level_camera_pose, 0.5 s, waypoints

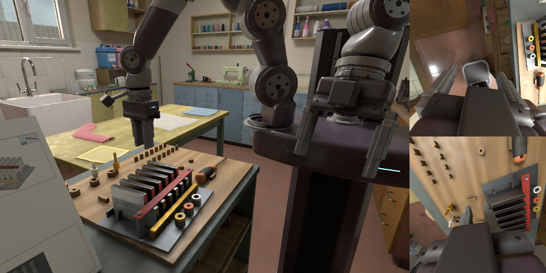R -171 229 604, 1 100 0, 82 -1 -57, 28. L 206 151 333, -23 96 -19, -64 0 77, 94. Base. Camera 365, 0 33 94, 100 -1 0
R457557401501600500582499443028 L551538333477596481436500577094 B500500500

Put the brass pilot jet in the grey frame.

R432561410500600501599500483028 L552538333478596481436500577094
